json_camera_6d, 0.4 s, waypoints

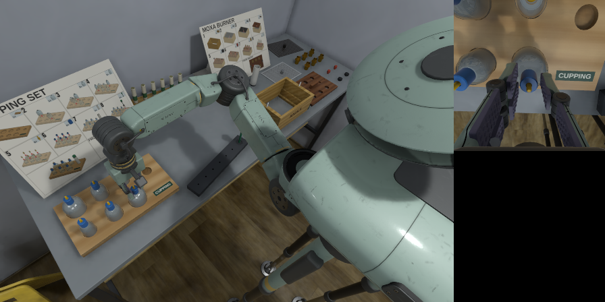R -285 113 749, -11 60 79, 69 -52 50, 28. Base. Camera 1610, 11 -61 -79
{"arm": {"position": [-0.285, 0.113, 0.749], "rotation": [-0.712, -0.602, 0.361, 0.693, -0.521, 0.498], "gripper": 0.028}, "base": [0.000, 0.000, 0.000]}

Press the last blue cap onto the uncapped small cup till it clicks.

{"arm": {"position": [-0.268, 0.070, 0.716], "rotation": [-0.712, -0.603, 0.360, 0.693, -0.520, 0.498], "gripper": 0.033}, "base": [0.000, 0.000, 0.000]}
